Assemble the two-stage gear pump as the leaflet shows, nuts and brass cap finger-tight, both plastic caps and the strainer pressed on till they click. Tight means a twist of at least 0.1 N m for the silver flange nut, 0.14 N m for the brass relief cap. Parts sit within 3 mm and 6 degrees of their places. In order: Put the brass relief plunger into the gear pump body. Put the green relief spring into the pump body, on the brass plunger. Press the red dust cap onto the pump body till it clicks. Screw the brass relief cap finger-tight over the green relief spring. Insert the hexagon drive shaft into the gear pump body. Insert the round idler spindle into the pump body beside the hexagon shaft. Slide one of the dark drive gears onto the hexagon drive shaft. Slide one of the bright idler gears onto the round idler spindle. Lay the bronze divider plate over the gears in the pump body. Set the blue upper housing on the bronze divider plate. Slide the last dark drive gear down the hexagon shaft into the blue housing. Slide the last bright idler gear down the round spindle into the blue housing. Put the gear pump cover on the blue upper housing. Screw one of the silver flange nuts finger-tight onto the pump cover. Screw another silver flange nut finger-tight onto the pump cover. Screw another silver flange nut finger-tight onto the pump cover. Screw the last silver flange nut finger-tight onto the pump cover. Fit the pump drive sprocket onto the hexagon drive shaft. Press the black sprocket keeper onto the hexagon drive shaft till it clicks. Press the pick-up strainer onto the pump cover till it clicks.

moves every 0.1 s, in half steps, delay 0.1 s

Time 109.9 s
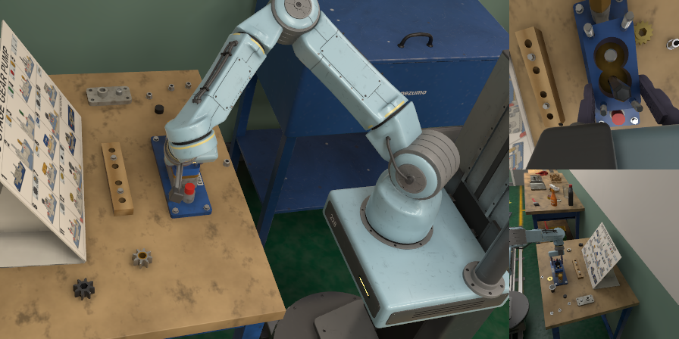C544 R501748503486586548596500529055e551669539

hold
R500500500500500502510
R500500500500500502509
hold
hold
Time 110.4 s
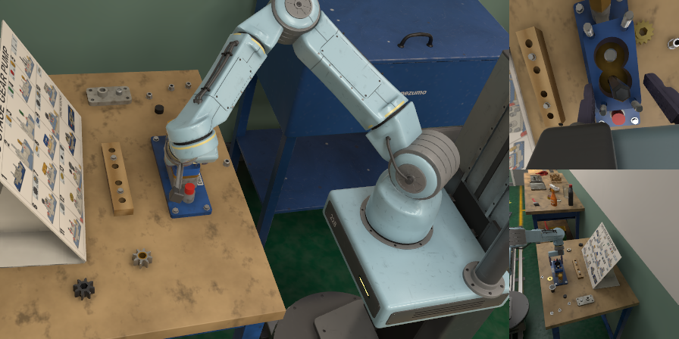C544 R501748503485586548596501529064e551669540

hold
hold
R498484500
R498464500
R498446500
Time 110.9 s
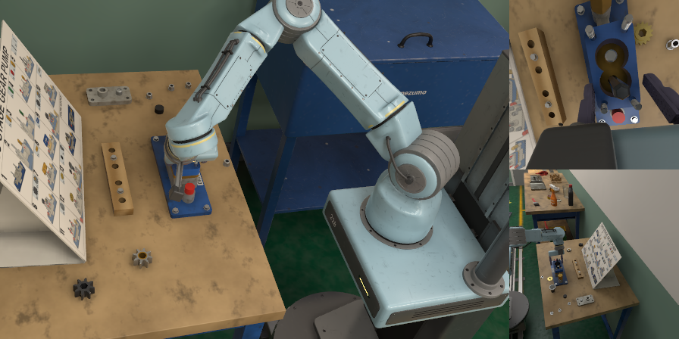C544 R501746503485586548596500529064e551669540

R500442498500498498485
R505458488498488498500
R511484473496474498500
R519498450490450495500
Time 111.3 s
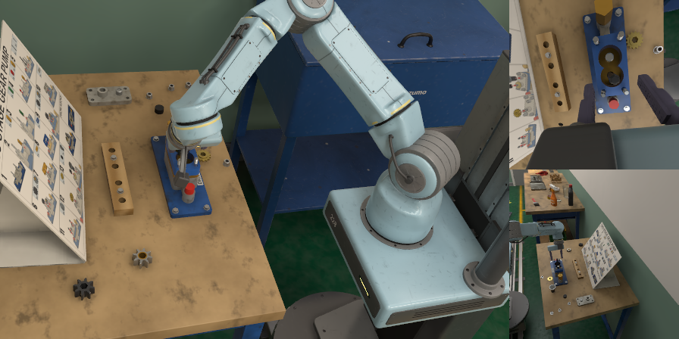C544 R502736501483587546594500535052e555661539

R525500424487428493500
R528502410485412489500e502514520
R525504404487402485500e494524518
R519502405490396481500e487528509
